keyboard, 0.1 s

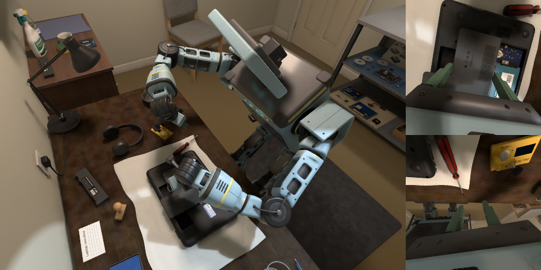R -84 795 763, 30 86 40, -80 0 61, 42. L -74 859 481, -17 94 31, 86 -1 52, 92. Base. Camera 923, 1 75 66, 100 -2 0

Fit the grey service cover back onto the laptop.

L> d18 w11 q1 x3
